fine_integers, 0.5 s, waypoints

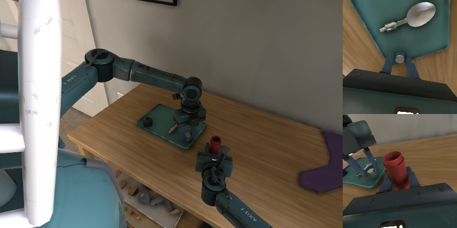R 538 23 44, 79 55 -25, 57 -82 0, 35. L 522 136 37, -1 0 -100, 94 -35 -1, 32. Base. Camera 91 -214 593, 54 55 -64, 73 -68 2
53837,2281,4407,-21277,-6743,-16466,3528,52185,13618,3663,-25836,-17848,138,3151,0,0,0

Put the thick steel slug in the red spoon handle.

53839,2285,4399,-21270,-6750,-16485,2535,52243,12915,4821,-25718,-18016,139,0,-1,6,0
